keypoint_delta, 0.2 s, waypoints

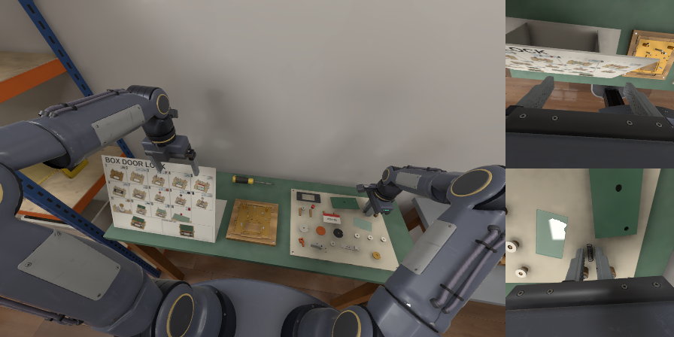R 481 706 396, 0 100 0, 7 0 100, 17. L -234 436 390, 0 100 0, 99 0 -14, 110. Base. Camera 1588, 0 74 67, 100 0 0

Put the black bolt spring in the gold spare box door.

R500500500501500517499500484 L500500500500500500500500500 B500500500
